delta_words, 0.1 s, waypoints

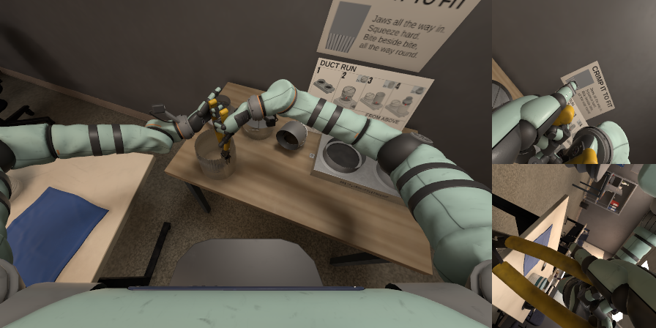R -93 384 366, -82 38 43, -49 -7 -87, 0, tips 58 79 65, 19 37 52, 4 37 47. L -40 331 361, 93 -31 -21, -29 -24 -93, 0, tips 54 -81 66, 19 -32 51, 4 -37 48. Base. Head 0 54. Camera 681, 0 86 51, 100 0 0

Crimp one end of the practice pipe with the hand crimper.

R left 7 down 1 away 8 tipaway 0t496501502i500502496m501505498 L right 9 up 1 near 6 tipnear 2 ccw 1 tipright 1t499500500i501497497m501495496 B501500500
